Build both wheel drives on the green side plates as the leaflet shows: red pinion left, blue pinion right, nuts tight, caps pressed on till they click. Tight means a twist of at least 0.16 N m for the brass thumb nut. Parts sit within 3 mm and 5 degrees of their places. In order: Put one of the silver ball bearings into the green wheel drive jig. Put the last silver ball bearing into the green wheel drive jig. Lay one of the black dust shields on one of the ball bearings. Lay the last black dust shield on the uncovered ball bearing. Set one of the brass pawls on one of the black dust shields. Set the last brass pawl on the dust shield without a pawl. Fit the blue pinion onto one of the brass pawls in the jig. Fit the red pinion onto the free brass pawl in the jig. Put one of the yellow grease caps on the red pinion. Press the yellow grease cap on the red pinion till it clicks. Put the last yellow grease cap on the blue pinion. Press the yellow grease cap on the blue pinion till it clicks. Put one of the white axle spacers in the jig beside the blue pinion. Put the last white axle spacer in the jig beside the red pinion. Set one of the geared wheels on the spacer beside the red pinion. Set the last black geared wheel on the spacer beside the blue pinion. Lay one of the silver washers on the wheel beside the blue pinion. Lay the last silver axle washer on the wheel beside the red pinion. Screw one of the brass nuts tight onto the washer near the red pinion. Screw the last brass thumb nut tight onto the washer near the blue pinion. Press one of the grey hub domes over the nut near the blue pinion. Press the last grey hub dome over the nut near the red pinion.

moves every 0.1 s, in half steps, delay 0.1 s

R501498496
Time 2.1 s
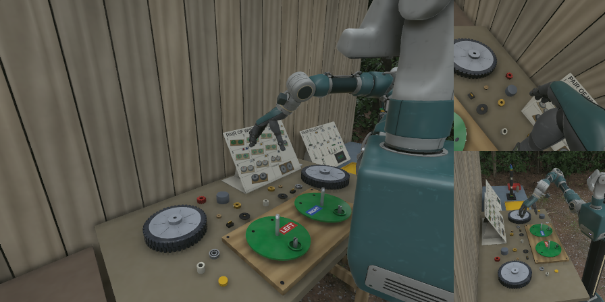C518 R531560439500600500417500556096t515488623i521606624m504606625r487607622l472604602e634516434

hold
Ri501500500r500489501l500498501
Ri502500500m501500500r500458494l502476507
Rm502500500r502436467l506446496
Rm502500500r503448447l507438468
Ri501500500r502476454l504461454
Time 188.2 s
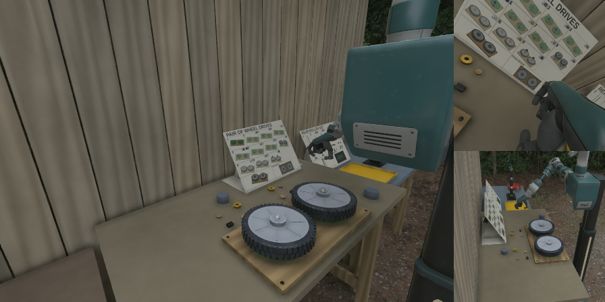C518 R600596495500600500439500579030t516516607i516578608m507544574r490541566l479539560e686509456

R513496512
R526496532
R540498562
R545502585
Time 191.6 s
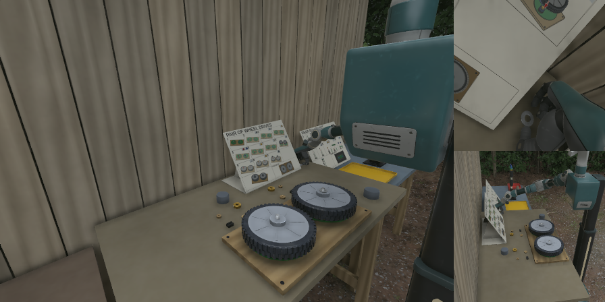C518 R596628559499600500438500578022t517521606i517572608m507544574r490541566l479539560e648552471

Rt500502500i500495500
R499500496t501503500i501495500
Rt501503500i501495500
Rt501504500i501495500
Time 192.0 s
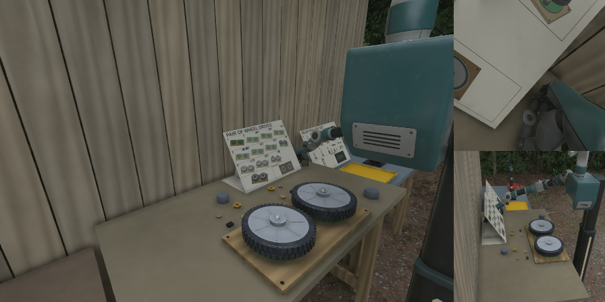C518 R596629559499600500438499578015t517524606i518565607m507544574r490541566l479539560e647552471

Rt500504500i500496500
Rt499500500i500499500
Rt499502499i500497499m500500499r500500498l500501498
Rt500505498i501495498m500500497r500500497l501500497
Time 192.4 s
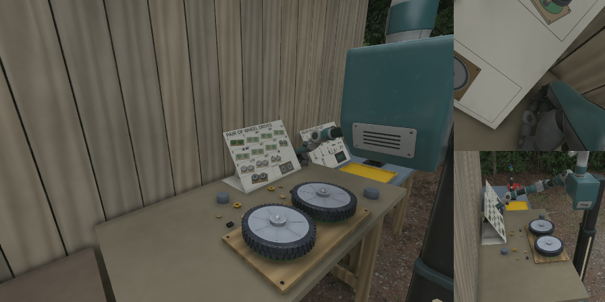C518 R596629559499600500438499578013t517526607i518564608m507544574r490541566l479539560e647552471

Ri501495498
R501488496500498500500t500504498m500500497r500500497l501500497
R501468496500494500500m500500497r500500497
R501438492500488500500i501494497m500500497l500500497
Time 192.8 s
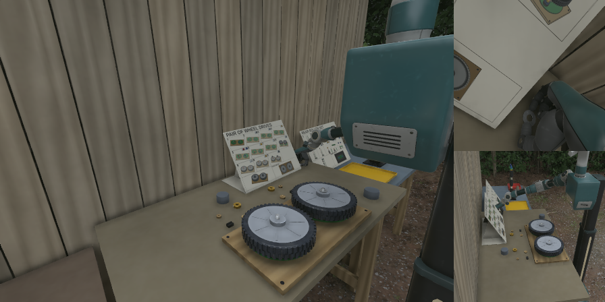C518 R596629559499600500437500578012t518527607i518564608m507544571r490540563l480539557e647552471

R502408482500484500500m500500497r500500497l500500498
R505394464500482500500
R508392445500482500500m500500497r499500497l500501498
R504404424500482500500e580436479
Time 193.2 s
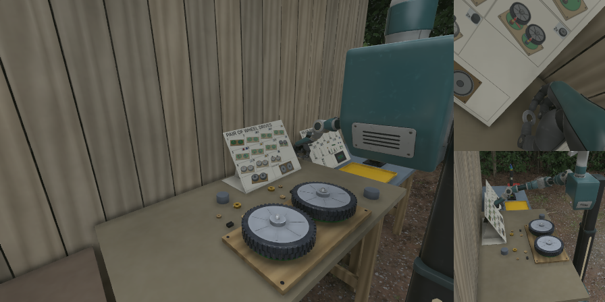C518 R597614556499600500430500572012t518527607i518565608m507544568r491540560l479539554e657545471

R499418407500482500500e576430476
R488436395500482500500m500500497r500501498l500501499
R477452388498482500500
R461470386498482500500
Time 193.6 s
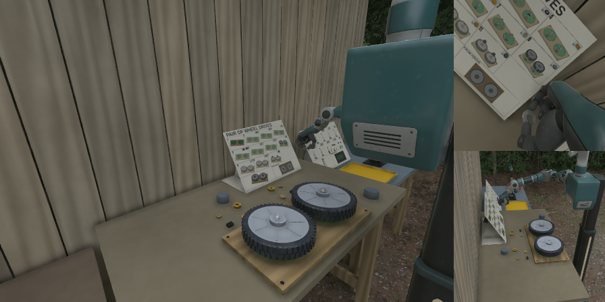C518 R597596536500600501421499561012t518527607i518565608m507544564r490541557l478541552e675528464

R447482388498482502500m500501499r500501499l500501499
R433494396498482502500
R422504405498482500500
R413514415498480500500r500502499
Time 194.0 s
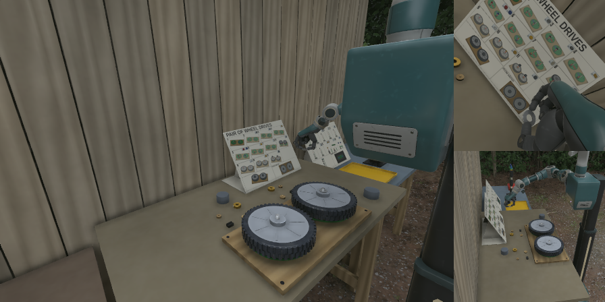C518 R587593515500600501414500551013t518527607i518565608m507545562r490542556l478542551e677527463

R407522429498480500500
R418524446500482502500
R438524465500486502500
R466518481500490500500
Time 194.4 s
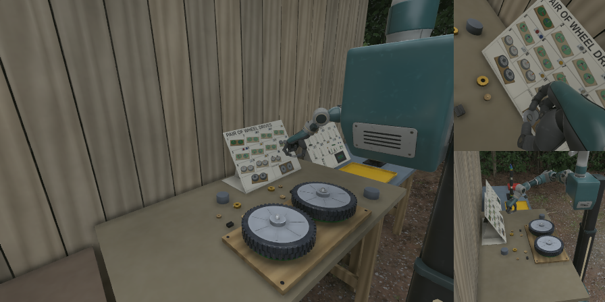C518 R571597504500600500409500541013t518527607i518565608m507545562r490543556l478542551e670536466

hold
R497502495
hold
hold
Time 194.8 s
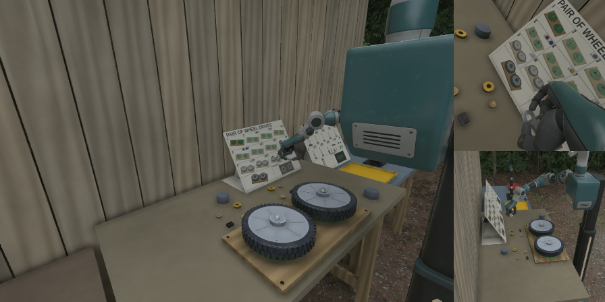C518 R567599502500600500407500537013t518527607i518565608m507545562r490543556l478542551e667539467

hold
hold
R500500498
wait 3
B497503500
B490510500
B479520500
